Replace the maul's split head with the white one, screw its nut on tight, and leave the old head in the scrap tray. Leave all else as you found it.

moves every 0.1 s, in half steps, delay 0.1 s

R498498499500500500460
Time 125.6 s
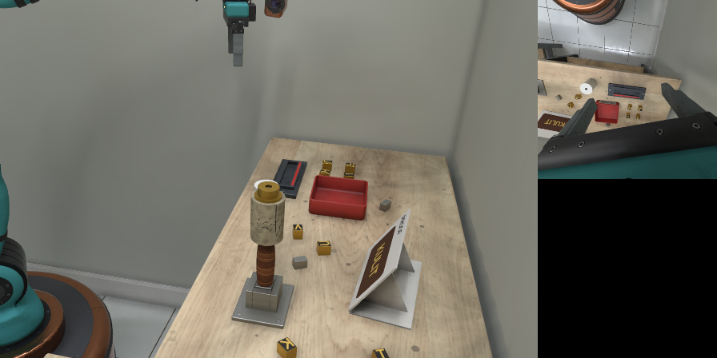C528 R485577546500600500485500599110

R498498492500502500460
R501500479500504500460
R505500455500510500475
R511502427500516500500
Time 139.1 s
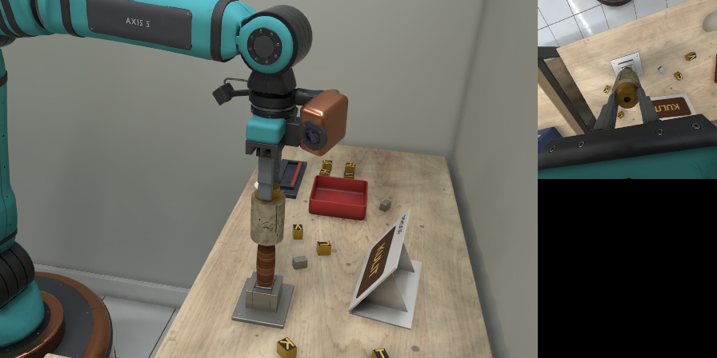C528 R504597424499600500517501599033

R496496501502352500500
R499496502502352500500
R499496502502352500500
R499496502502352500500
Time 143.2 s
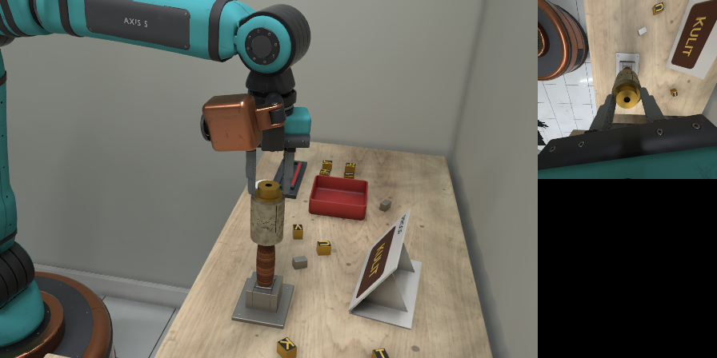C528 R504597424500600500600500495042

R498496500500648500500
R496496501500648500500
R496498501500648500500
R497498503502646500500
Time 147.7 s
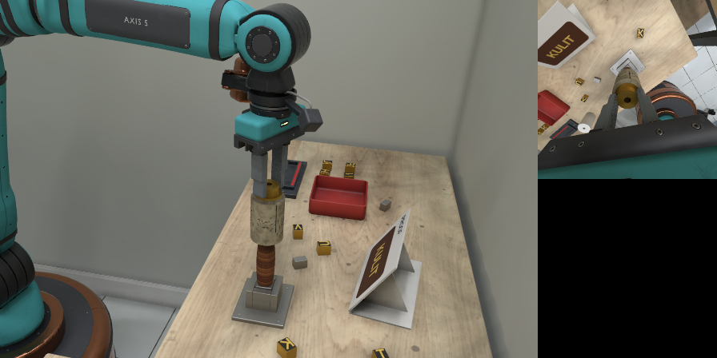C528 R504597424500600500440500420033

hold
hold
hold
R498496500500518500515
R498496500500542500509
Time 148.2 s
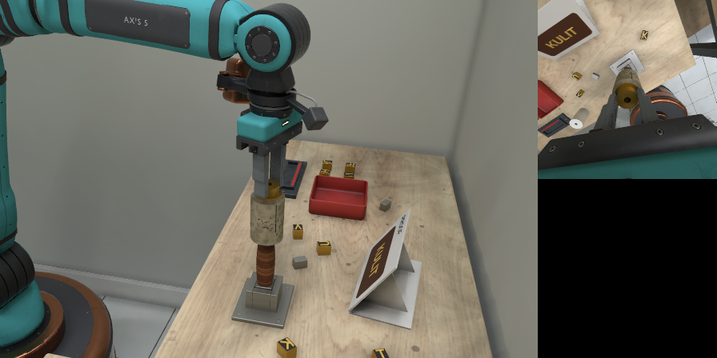C528 R504597424500600500446500416033

R498496500502580500500
R499498502502612500500
R499498502500634500500
R497498503500644500500
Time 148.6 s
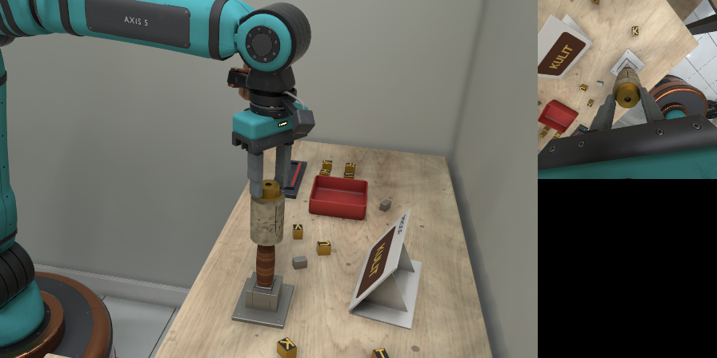C528 R504597424500600500420500440042

R497496503500646500500
R496496501500648498500
R498496500500648498500
R498498500500648498500
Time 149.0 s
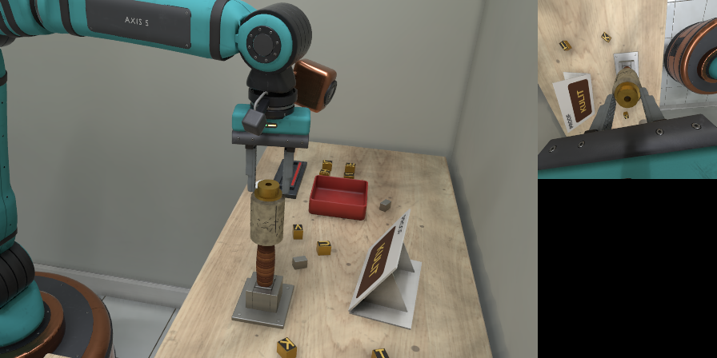C528 R504597424499600500402499517042

R499498502500648500500
R499498502500646500500
R499496502498646500500
R496496501498648500500
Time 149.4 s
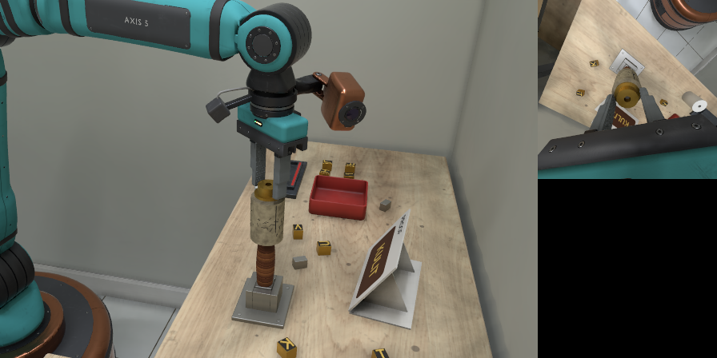C528 R504597424500600501447499585042

R496496501498648500500
R497498503498648500500
R499498502498648500500
R499498502498648500500
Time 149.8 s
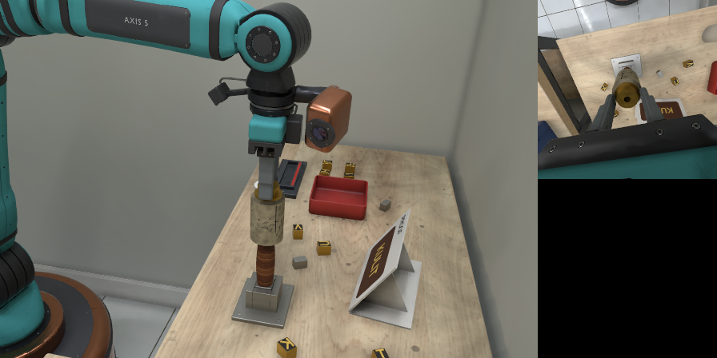C528 R504597424500600501526500596042

R498498500498648500500
R498498500500646500500
R499498502500646500500
R499496502500648500500
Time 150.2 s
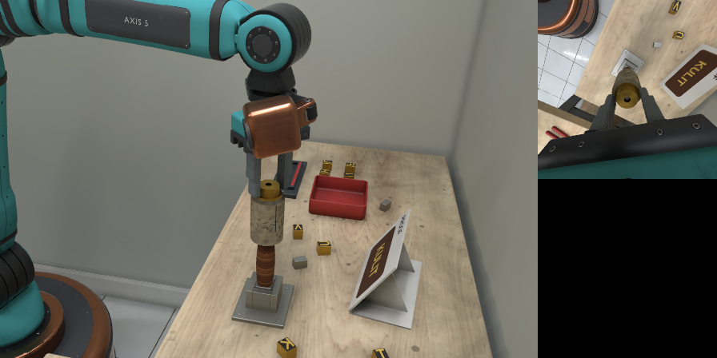C528 R504597424500600500589500545042

R499496502498648500500
R498496500498648500500
R498498500500648500500
R496498501500648500500
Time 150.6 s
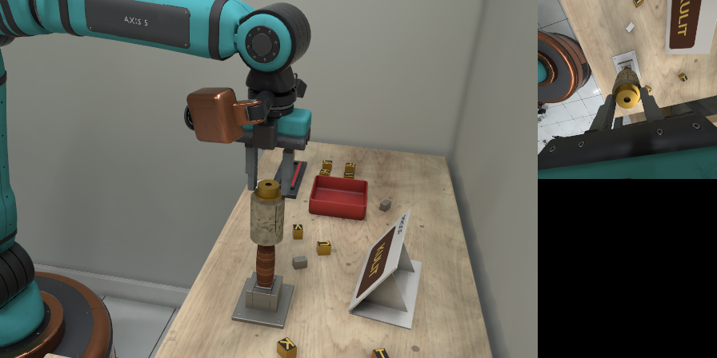C528 R504597424500600500594500465042

R496498501502648500500
R497498503500646500500
R499498502502636500500
R499498502500618500500
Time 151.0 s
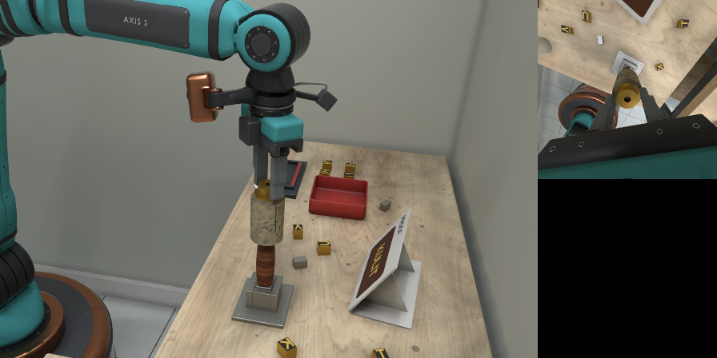C528 R504597424500600500537500407042

R498498500502580500500
hold
R498496500502516500500
R499496502500504500500
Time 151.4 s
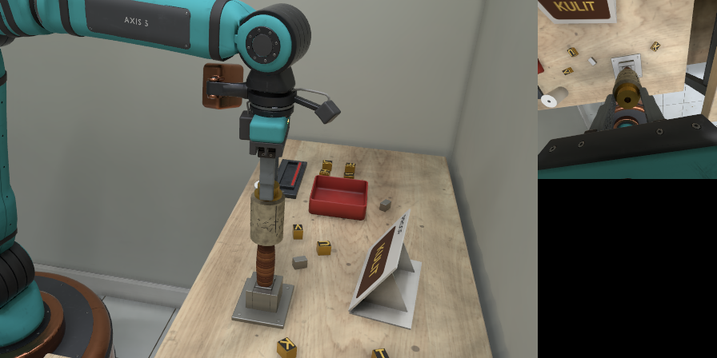C528 R504597424500600500485500401042

hold
hold
hold
R496496501500482500460
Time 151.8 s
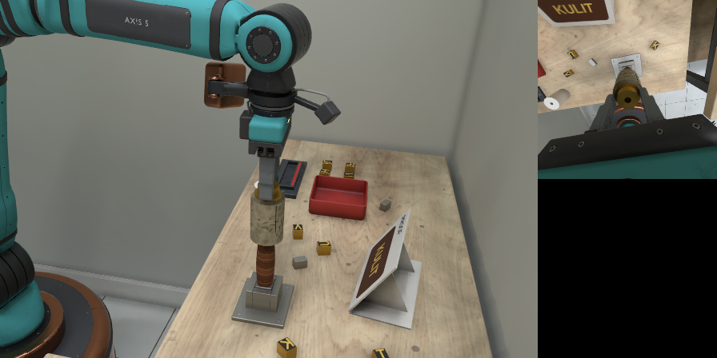C528 R504597424500600500483500402042

R496496501500458500460
R496496501500420500464
R497496503500388500500
R497496503500366500500
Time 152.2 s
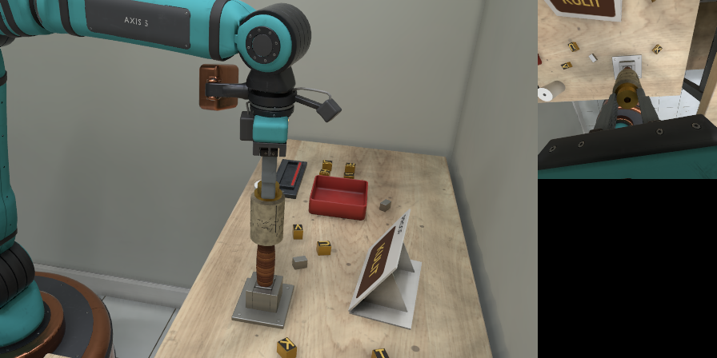C528 R504597424500600500502500400033

R499496502500356500500
R499496502500352500500
R498496500500352500500
R496496501500352500500
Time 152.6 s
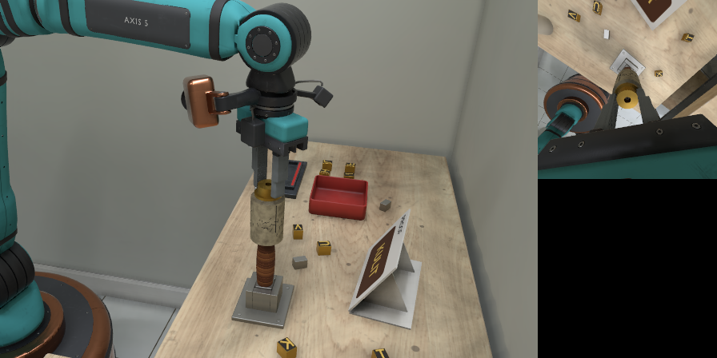C528 R504597424500600500571500430033

R496496501500352500500
R497496503500352500500
R497496503500352500500
R499496502500352500500
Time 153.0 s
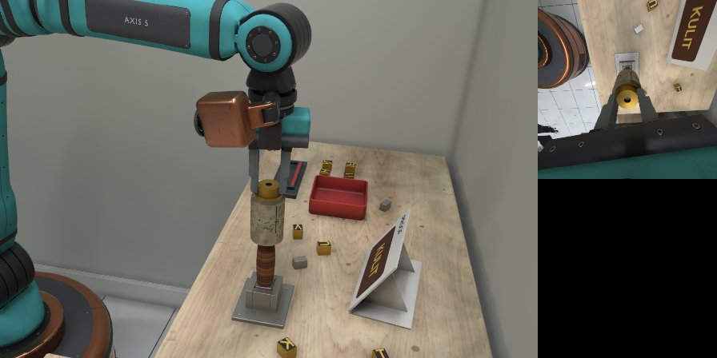C528 R504597424500600500600500505033

R498496500500352500500
R498496500500352500500
R496496501500354500500
R496496501500354500500
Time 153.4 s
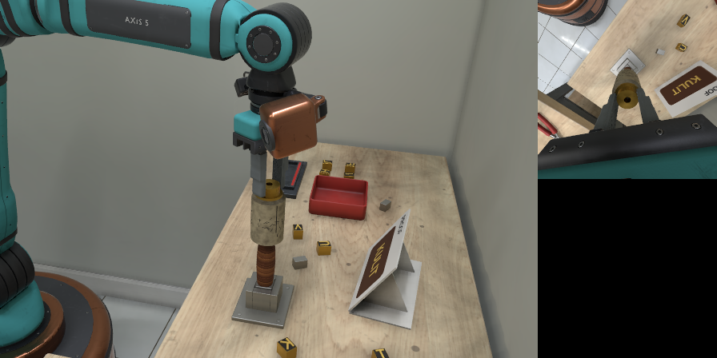C528 R504597424500600500563500577033

R496496501500352500500
R499496502500352500500
R499496502500352500500
R499496502500352500500
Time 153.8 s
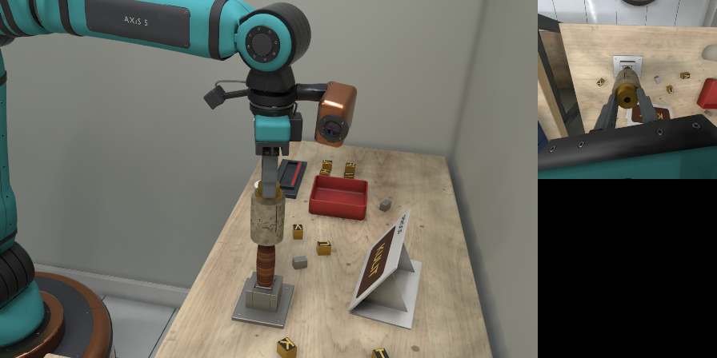C528 R504597424500600500486500599033

R498496500500352500500
R498496500500352500500
R498496500500352500500
R498496500500352500500
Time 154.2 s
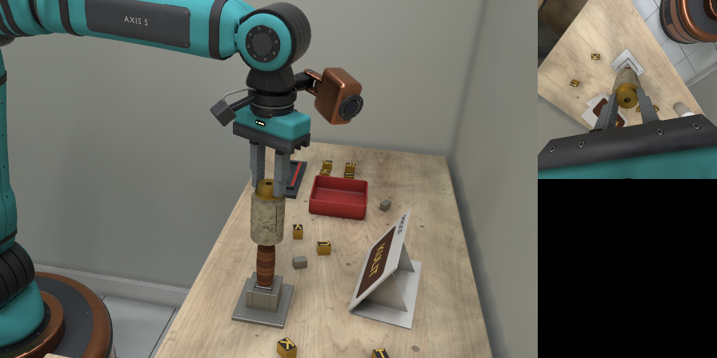C528 R504597424500600500417500556033

R499496502500352500500
R499496502500352500500
R499496502500354500500
R497496503500364500500
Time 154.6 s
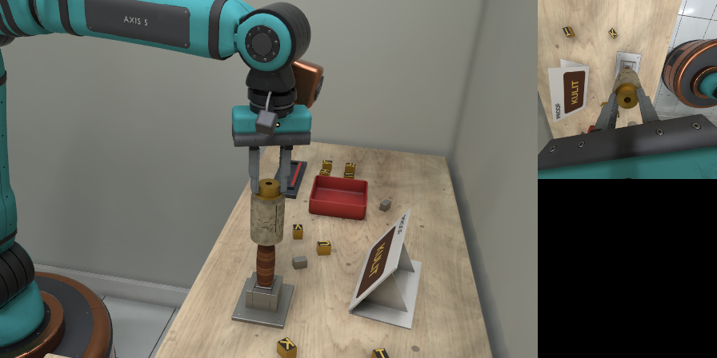C528 R504597424500600500403500477033

R496496501500382500500
R496496501500420500500
R498496500500456500500
hold
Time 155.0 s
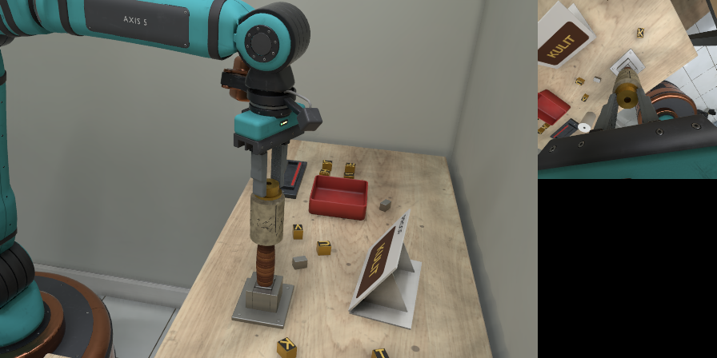C528 R504597424500600500440500420033

R499496502
hold
hold
R497496503500518500514
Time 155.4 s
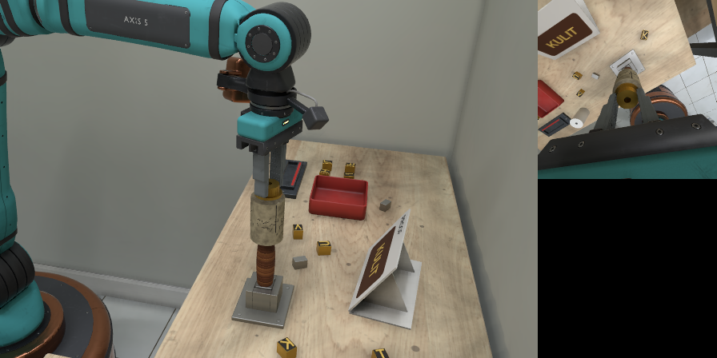C528 R504597424500600500446500416033

R497496503500542500510
R498496500500580500500
R498496500500612500500
R498498500500634500500
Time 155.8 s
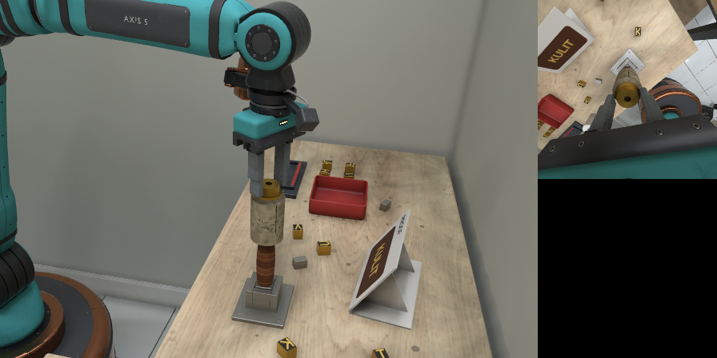C528 R504596424500600500425500433043

R497498503500644500500
R497498503500648500500
R499496502500648498500
R498496500500648498500
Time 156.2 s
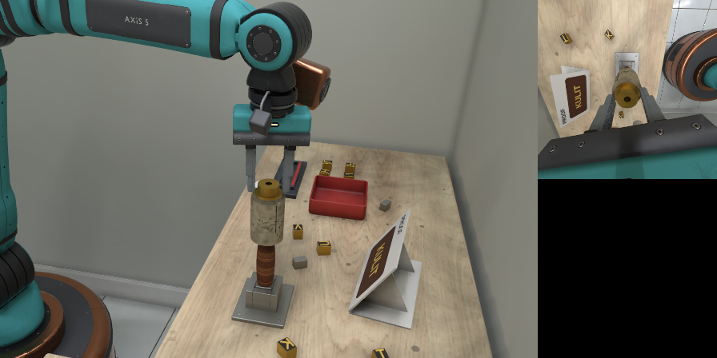C528 R504596424499600500400499507043

R498496500498648499500
R496498501500648500500
R497498503500646500500
R499498502500646500500
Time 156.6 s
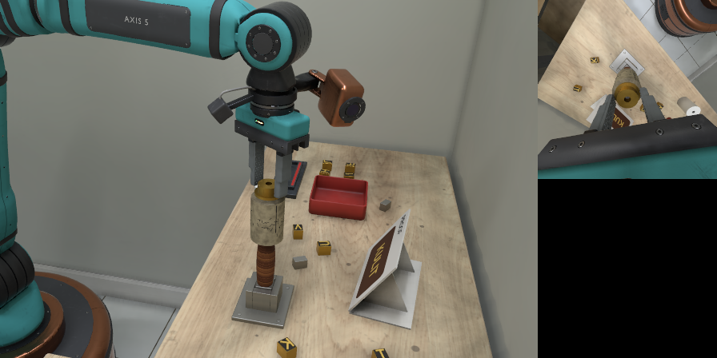C528 R504596424500600501438499579043

R499496502498646500500
R499496502498648500500
R499498502498648500500
R496498501498648500500
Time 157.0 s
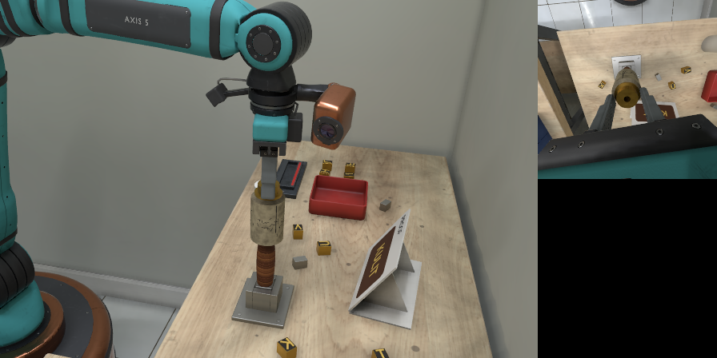C528 R504596424500600501516499599043

R496498501498648500500
R498498500498648500500
R499496502498648500500
R499498502500648500500
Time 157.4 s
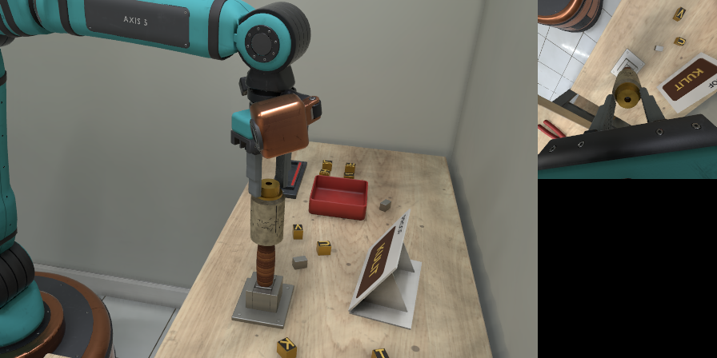C528 R504596424500600500584500554043

R499498502500648500500
R498498500500646500500
R498496500500646500500
R498496500500646500500
